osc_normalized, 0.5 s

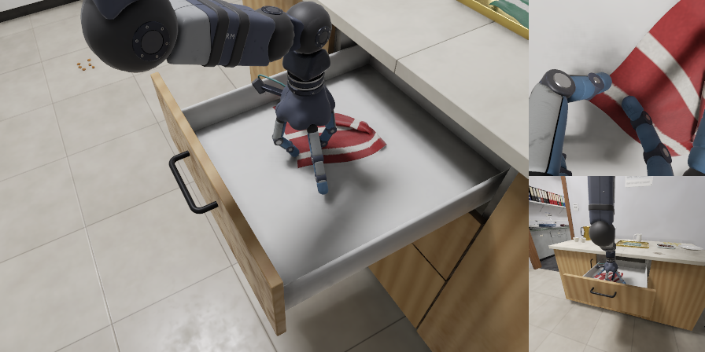R 179 39 637, 0 0 -100, 97 -26 0, 21, tips 0 -18 146, 114 0 130, 0 18 146, -112 0 132. Base. Camera -106 -419 1204, 25 59 -77, 88 -46 -6

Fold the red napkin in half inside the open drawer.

[0.000, 0.000, 0.000, 0.000, 0.000, 0.000, 0.94, 0.000, 0.059, 0.003, 0.000, 0.000, 0.000, 0.000, -0.046, -0.003, 0.000, 0.000, 0.000, 0.000, 0.000, 0.000]
